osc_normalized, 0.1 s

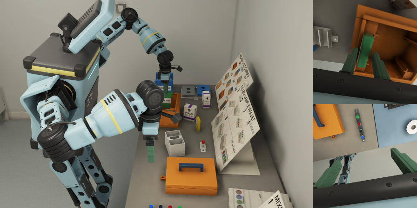R 411 -441 359, 1 0 -100, 0 -100 0, 110. L 424 369 141, 1 -1 -100, -6 -100 1, 32. Base. Camera 491 -1278 1036, -6 85 -51, 100 6 -2

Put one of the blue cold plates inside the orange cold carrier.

[0.000, 0.000, 0.000, 0.000, 0.000, 0.000, -1.00, -0.014, 0.051, 0.085, 0.000, 0.000, 0.000, 0.23, 0.000, 0.000, 0.000]
